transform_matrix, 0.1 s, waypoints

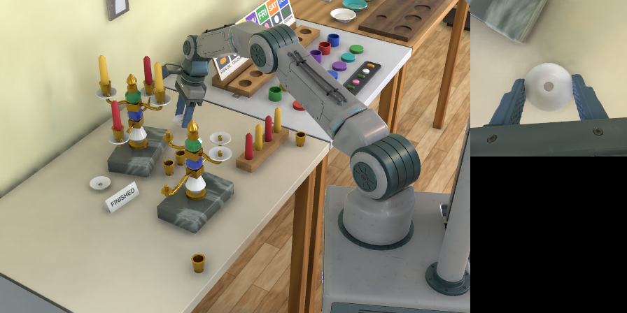R 579 -478 46, 23 12 -96, 47 -88 0, 51. Base. Camera 233 1153 1153, 9 -79 -60, -99 -11 -1
matrix: 0.853 0.467 0.234 0.579 0.451 -0.884 0.120 -0.478 0.263 0.003 -0.965 0.046; gripper: 0.051
base: 0.000 0.000 0.000

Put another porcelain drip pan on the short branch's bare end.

matrix: 0.755 0.624 0.201 0.534 0.603 -0.781 0.159 -0.433 0.256 0.002 -0.967 0.086; gripper: 0.048
base: 0.000 0.000 0.001
